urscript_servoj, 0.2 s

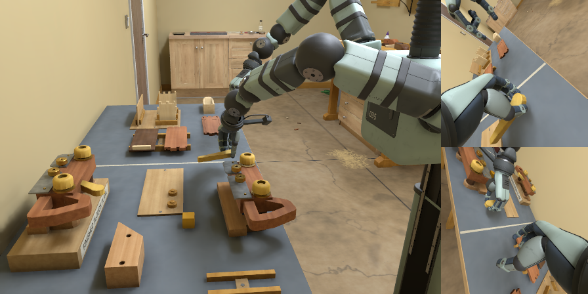R joints 170 26 -40 120 -25 -23 -64, 407 -380 1022, 0 0 -100, 86 51 0, 34, tips 13 7 105, 12 71 106, 5 37 62, -8 33 55. L joints 113 -16 51 73 13 -20 -61, 461 -212 927, 1 1 -100, -14 99 0, 22, tips 13 -22 104, 17 -57 105, 3 -57 105, -10 -52 102. Torso joints 725. Base. Camera 599 818 1357, -10 -92 -37, -99 10 0
servoj([2.9649, 0.4605, -0.6944, 2.0916, -0.4433, -0.4060, -1.1185]) # right
rq_move(147) # right
set_thumb([0.013, 0.007, 0.105]) # right
set_index([0.012, 0.071, 0.106]) # right
set_middle([0.005, 0.037, 0.062]) # right
set_ring([-0.008, 0.033, 0.055]) # right
servoj([1.9746, -0.2717, 0.8988, 1.2704, 0.2258, -0.3555, -1.0726]) # left
rq_move(186) # left
set_thumb([0.013, -0.022, 0.104]) # left
set_index([0.017, -0.057, 0.105]) # left
set_middle([0.003, -0.057, 0.105]) # left
set_ring([-0.010, -0.052, 0.102]) # left
set_torso([0.725])
set_base([0.000, 0.000, 0.0000])

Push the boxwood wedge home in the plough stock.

servoj([2.9657, 0.4599, -0.6949, 2.0925, -0.4433, -0.4057, -1.1189]) # right
rq_move(146) # right
set_thumb([0.013, 0.008, 0.105]) # right
set_ring([-0.008, 0.034, 0.055]) # right
servoj([2.0002, -0.2623, 0.9099, 1.2859, 0.2304, -0.3646, -1.0624]) # left
rq_move(233) # left
set_thumb([0.014, -0.037, 0.100]) # left
set_index([0.017, -0.047, 0.102]) # left
set_middle([0.004, -0.052, 0.103]) # left
set_ring([-0.010, -0.050, 0.101]) # left
set_base([0.000, 0.000, -0.0001])
